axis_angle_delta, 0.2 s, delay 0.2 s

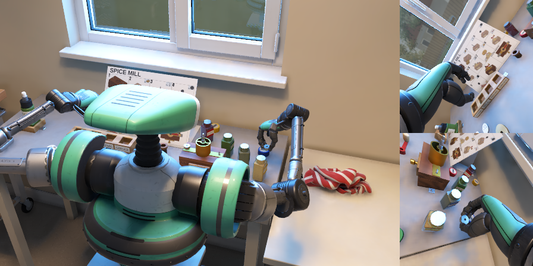R 609 -220 112, 1 0 -100, 52 85 0, 16, tips 15 30 124, 24 61 125, 6 63 125, -10 41 57, -22 41 51. L 428 409 250, 41 19 -89, -89 30 -34, 33, tips 16 -23 124, 24 -70 125, 6 -71 125, -10 -40 66, -21 -39 60. Base. Camera -707 -373 1064, 79 25 -57, 31 -95 0

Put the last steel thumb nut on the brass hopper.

right position: -0.5 7.1 6.4; rotation: -0.03 0.02 -1.00 7.4; gripper: 0.1; thumb: 0.3 2.5 -0.9; index: -0.3 -1.4 -0.5; middle: 0.0 -1.2 -0.5; ring: -0.1 0.1 0.0; little: 0.0 0.1 -0.1
left position: 0.0 0.0 0.0; gripper: 3.3; thumb: 0.0 0.1 0.0; index: 0.0 -0.1 0.0; middle: 0.0 0.0 0.0; ring: 0.0 0.0 0.0; little: 0.0 0.0 0.0
base: 0.0 0.0 0.0
